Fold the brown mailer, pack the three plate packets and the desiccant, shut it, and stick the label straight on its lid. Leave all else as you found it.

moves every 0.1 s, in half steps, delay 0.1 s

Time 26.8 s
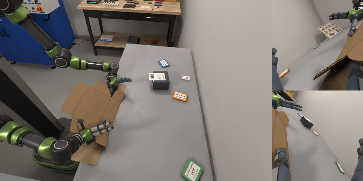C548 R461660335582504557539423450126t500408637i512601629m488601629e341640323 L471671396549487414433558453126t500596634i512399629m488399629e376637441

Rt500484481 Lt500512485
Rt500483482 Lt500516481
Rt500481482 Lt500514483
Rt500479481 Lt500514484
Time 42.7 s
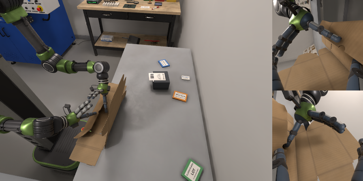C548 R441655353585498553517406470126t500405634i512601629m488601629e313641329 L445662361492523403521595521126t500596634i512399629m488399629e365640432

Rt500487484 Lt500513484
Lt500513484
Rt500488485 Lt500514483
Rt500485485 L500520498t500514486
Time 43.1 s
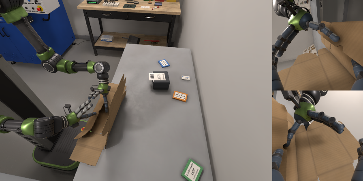C548 R442656353585499553517406471126t500409634i512601629m488601629e314641329 L446664362492523403521596521126t500591634i512399629m488399629e365640432

Rt500479481 Lt500519483
Rt500479480 Lt500520482
Rt500481479 Lt500522478
Rt500484481 Lt500521477
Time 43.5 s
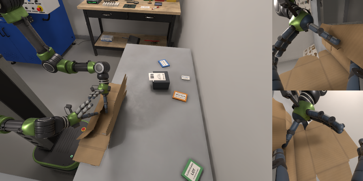C548 R443655353585496552513405471126t500404633i512601629m488601629e313641329 L446663361492522403521596520126t500594635i512399629m488399629e365640432

Rt500486483 Lt500519480
Rt500487484 Lt500517481
Rt500486483 Lt500515483
Rt500484482 Lt500514484
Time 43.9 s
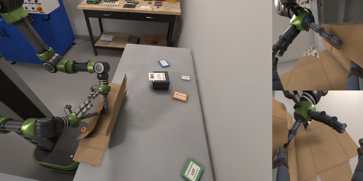C548 R442655353585496553514405472126t500407636i512601629m488601629e313641329 L446663361492522403521596520126t500595634i512399629m488399629e365640432

Rt500484482 Lt500515482
Rt500485483 Lt500514484
Rt500485484 Lt500515483
Rt500483483 Lt500515483
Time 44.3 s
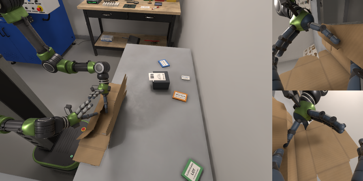C548 R443655353585496553513405472126t500406633i512601629m488601629e313641329 L446663361492522403521596520126t500593635i512399629m488399629e364640432

Rt500483482 Lt500516483
Rt500483481 Lt500516483
Rt500486483 Lt500517482
Rt500487484 Lt500516482
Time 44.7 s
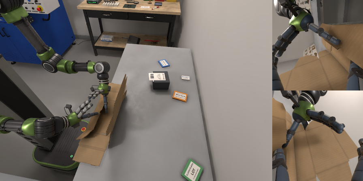C548 R443655353585496552513405471126t500404634i512601629m488601629e313641329 L446663361492522403521596520126t500593636i512399629m488399629e364640432

Rt500486483 Lt500516483
Rt500485482 Lt500514484
Rt500485482 Lt500515483
Rt500485483 Lt500516484
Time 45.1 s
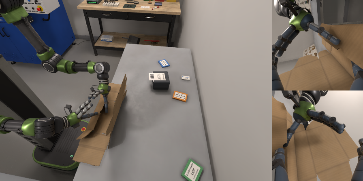C548 R442655353585496553513405472126t500406634i512601629m488601629e313641329 L446663361492522403521596520126t500593633i512399629m488399629e364640432

R510516503t500484484 Lt500519482
R506512503t500481481 Lt500520480
R493504505500504486500t500483480 Lt500519479
R472488504504504483500t500484482 Lt500516482
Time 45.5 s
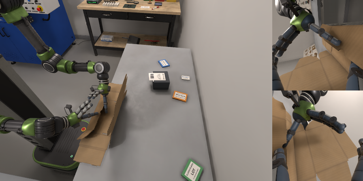C548 R443655353585495552512405472126t500405634i512601629m488601629e313641329 L446663361491522403521596520126t500595635i512399629m488399629e364640432

R446478505507506479500t500487484 Lt500515483
R422468506513506476500t500489486 Lt500517481
R406474509515508476500 Lt500519479
R402486507517508478500 Lt500520479
